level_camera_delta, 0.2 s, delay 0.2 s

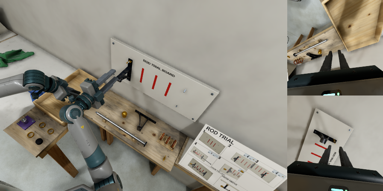R -65 565 538, 52 0 85, -27 -95 17, 34. L -257 755 543, 46 81 36, -62 1 78, 25. Base. Camera 951, 11 79 60, 99 -14 0

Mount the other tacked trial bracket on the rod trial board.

R501501500500500500500 L502500500500500501500 B489451435
